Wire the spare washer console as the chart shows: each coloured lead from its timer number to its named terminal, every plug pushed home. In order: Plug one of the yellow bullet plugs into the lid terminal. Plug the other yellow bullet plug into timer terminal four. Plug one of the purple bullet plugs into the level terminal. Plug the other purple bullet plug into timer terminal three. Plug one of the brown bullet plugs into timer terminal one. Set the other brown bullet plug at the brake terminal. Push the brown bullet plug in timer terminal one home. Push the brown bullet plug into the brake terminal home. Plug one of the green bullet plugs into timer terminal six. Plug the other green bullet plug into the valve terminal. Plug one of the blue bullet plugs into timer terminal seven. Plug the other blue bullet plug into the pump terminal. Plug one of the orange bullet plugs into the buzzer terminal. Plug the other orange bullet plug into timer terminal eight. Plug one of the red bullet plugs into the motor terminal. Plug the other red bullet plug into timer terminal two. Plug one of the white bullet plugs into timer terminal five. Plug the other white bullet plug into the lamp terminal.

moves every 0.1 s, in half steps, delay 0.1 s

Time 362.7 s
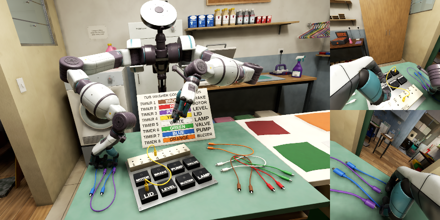C521 R420636426500600500401500490006t524540631i526577634m509554590e372527494 L504580436451587494489500599014t522466653i523418655m509446593e625554526

Rt500502500i500498500m500500496
R502500496t500500501i500500501m500500496
R503500488m500500496
R503500480t500500501i500500501m500501497
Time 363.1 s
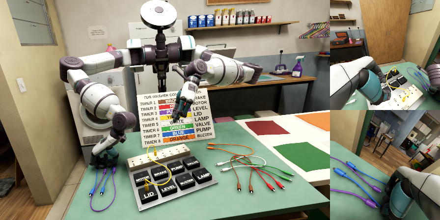C521 R420636425500600500401500490003t524541632i527576634m509554585e372527494 L504580436451587494489500599014t522466653i523418655m509446593e625554526

R503500478t500500501m500501500
R503500478m500500503
R501502478m500500504
R501502478m500500504
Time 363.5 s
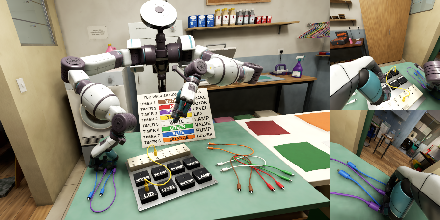C521 R421635420500600500401500490003t524541633i527576634m509554586e375528492 L504580436451587494489500599014t522466653i523418655m509446593e625554526

R501502476m500500503
R503502478500498498500m500500503
hold
R500502496500500500500
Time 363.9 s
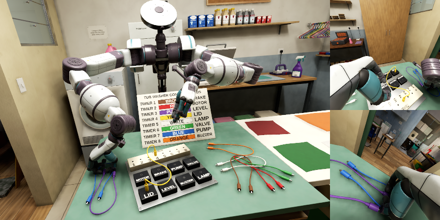C521 R421635416501600500401501489003t524541633i527575634m509554589e377529491 L504580436451587494489500599014t522466653i523418655m509446593e625554526

Rm500500501e506494496
hold
Rm500500501
L500502500
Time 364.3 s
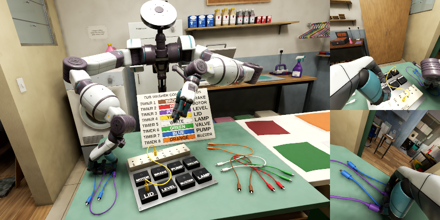C521 R421635416500600500401500489003t524541633i527575634m509554590e377528490 L504580436451587494489500599014t522466653i523418655m509446593e625554526

hold
hold
Rt500502499i500498500m500500499
Rt500504499i500497499m500500496
hold
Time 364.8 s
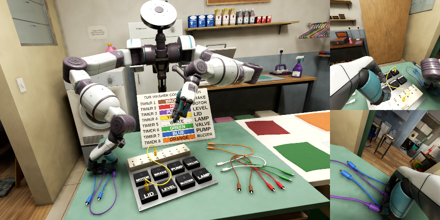C521 R421635416500600500401500489002t524542632i527575634m509554590e377528491 L504580436451587494489500599014t522466653i523418655m509446593e625554526

Rt500502500i500499500m500500496
R500502500t500500501i500500501m500500496
hold
Rt500501500i500499500m500500499
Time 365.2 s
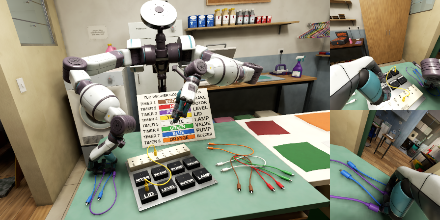C521 R421635416500600500401500489000t524544632i527574634m509555585e377528491 L504580436451587494489500599014t522466653i523418655m509446593e625554526

R500504500i500498500
Rt500502499
Rt500503499i500498500m500500499
Ri500497500m500501497
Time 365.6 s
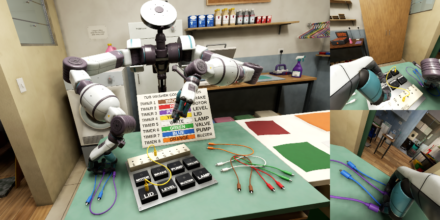C521 R421635416500600500401500489000t524544633i527573634m509555584e377528491 L504580436451587494489500599014t522466653i523418655m509446593e625554526

hold
Rt501503499m500501497
Rm500500498 L498500500
Rm500500498 L492500502500504500500
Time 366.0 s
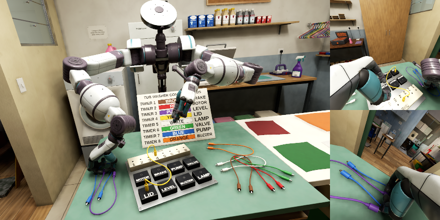C521 R421635416500600500401500489000t524544633i527573635m509556581e377528491 L504580436451587494489500599014t522466653i523418655m509446593e625554526

L484498503500506500500e498486492
L474496507500510500500e497474486
L465494510500514500500e495468484
L461494514500516500500e495464482
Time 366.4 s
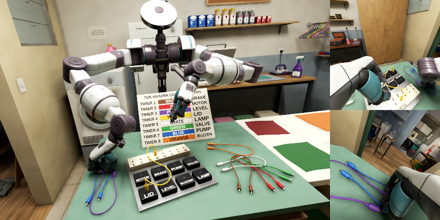C521 R421635416500600500401500489000t524544633i527573635m509556579e377528490 L501580437450587496493500600014t522466653i523418655m509446593e625551525

L457494516500520500500e493456480
L455496520500522500500e493450480
L457492520500522500500e493442480
L459494522502520502500e491438479
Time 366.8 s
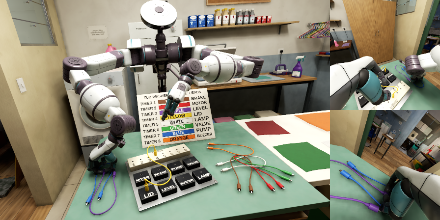C521 R421635416500600500401500489000t524544633i527573635m509556579e377528491 L492579441451587503508501600014t522466653i523418655m509446593e623542520

L461494522502520502500e491434481
L467494520500520500500e489430483
L473494517500520500500e489430485
L479496515502516500500e489430487
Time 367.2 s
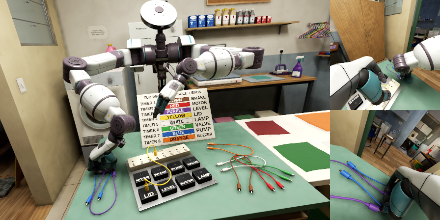C521 R421635416500600500401500489000t524544633i527572635m509556579e377528491 L484577447452587511522500597014t522466653i523418655m509446593e621528516

L485496513502514500500e488432491
L491494510500512500500e490434495
L496494506500510500500e490438497
L500496504500508500500e490448497
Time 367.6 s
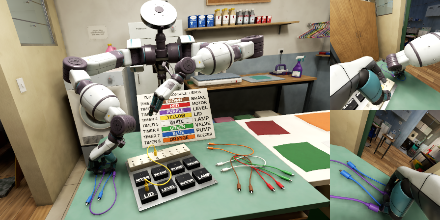C521 R421635416500600500401500489000t524544633i527572635m509556579e377528491 L480576450453587516533500594014t522466653i523418655m509446593e618513514

L502492500500506500500e492452500
L502496500e494460502
L502494498500502500500e494468502
L502498498500502500500e498480502
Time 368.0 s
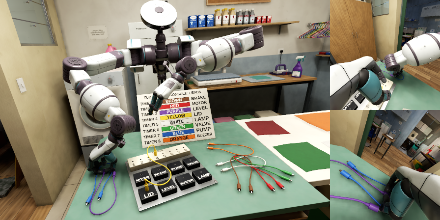C521 R421635416500600500401500489000t524544633i527572635m509556579e377528490 L481575450454587518537500593014t522466653i523418655m509446593e617503514

L502502500e498490500
Rt500503499m500500501
Ri500497499
Rt500504499
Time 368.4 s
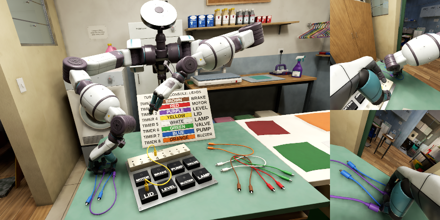C521 R421635416500600500401500489000t524544633i527572635m509556579e377528490 L481575450454587519538500593014t522466653i523418655m509446593e616500514

Rm500500499
Rt501505498i501496498 L500500498t500502500i500498500
R500500500t501506498i501494498
R500496498500498500500 L500498498
R500486496502496500500i501495498
